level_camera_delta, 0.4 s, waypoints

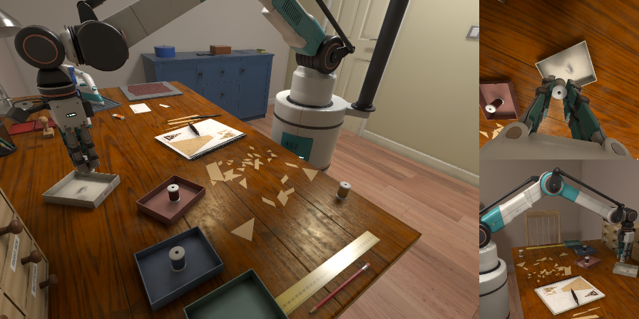R -369 323 485, 1 100 0, -71 1 70, 25. Camera 425, 2 53 85, 100 -5 0

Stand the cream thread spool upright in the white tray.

R474528500500500501494
